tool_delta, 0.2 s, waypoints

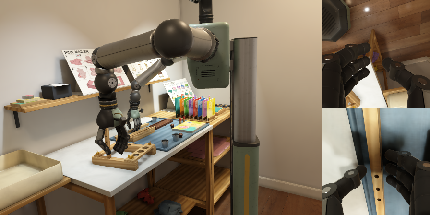R -236 525 1773, -17 98 11, 80 21 -56, 28, tips 0 -24 145, 23 22 147, 0 22 147, -23 22 147. L -186 324 852, 0 100 1, -82 1 -58, 18, tips 0 19 145, 23 -18 147, 0 -17 146, -23 -18 147. Base. Camera 560, -1 21 98, 100 6 0

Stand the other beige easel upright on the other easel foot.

R500501506499498500497t500502501i500499500m500500500r500498500 L501500500500500501501t500499500i500500500m500501500r500500500 B500500500
